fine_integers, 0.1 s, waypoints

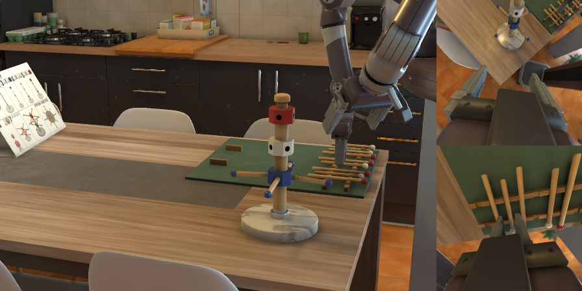R 183 -393 823, 0 0 -100, -57 -82 0, 26. L 453 179 1099, 5 -62 -79, -100 -8 0, 94. Base. Camera 1072 1366 1445, -26 -92 -29, -96 27 -1
18299,-39271,82344,29994,-9289,17,2567,45338,17918,109897,19212,-17704,6670,9400,0,0,0

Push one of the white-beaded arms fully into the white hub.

18193,-39139,80026,29963,-9382,123,2567,45304,17914,109915,19209,-17701,6678,9400,8,-6,-3
